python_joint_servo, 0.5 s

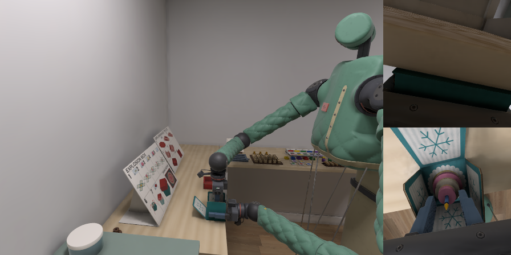R joints 51 16 -75 96 52 -96 73, 668 119 918, 0 0 -100, 0 -100 0, 38. L joints 23 38 -72 106 -62 -65 -77, 693 117 885, 100 -1 0, 1 100 0, 90. Torso joints 881. Base. Camera 697 942 1457, 11 -97 -20, -99 -12 0
right.servo_j([0.886, 0.271, -1.304, 1.677, 0.912, -1.673, 1.274])
right.gripper.move(0.038)
left.servo_j([0.405, 0.663, -1.259, 1.843, -1.085, -1.137, -1.335])
left.gripper.move(0.090)
torso.move(0.881)
base.move(0.000, 0.000, 0.000)

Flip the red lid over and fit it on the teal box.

right.servo_j([0.927, 0.350, -1.263, 1.835, 0.948, -1.745, 1.320])
left.servo_j([0.405, 0.662, -1.260, 1.843, -1.085, -1.138, -1.337])
